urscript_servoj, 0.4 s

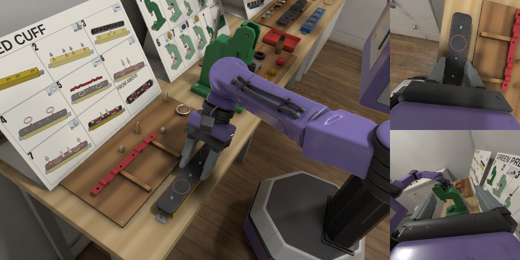R joints 126 39 35 88 61 -73 96, 563 -84 276, 2 100 -7, 98 -3 -22, 94. L joints 119 82 47 119 26 109 87, 424 464 40, 6 47 -88, 99 -13 -1, 45. Torso joints 686. Camera 303 858 574, 23 -67 -71, -91 -41 10
servoj([2.1991, 0.6803, 0.6181, 1.5347, 1.0701, -1.2719, 1.6764]) # right
rq_move(0) # right
servoj([2.0693, 1.4330, 0.8125, 2.0744, 0.4571, 1.9031, 1.5114]) # left
rq_move(132) # left
set_torso([0.686])

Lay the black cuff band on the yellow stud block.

servoj([2.0624, 1.4308, 0.8099, 2.0724, 0.4586, 1.8909, 1.5220]) # left
rq_move(159) # left
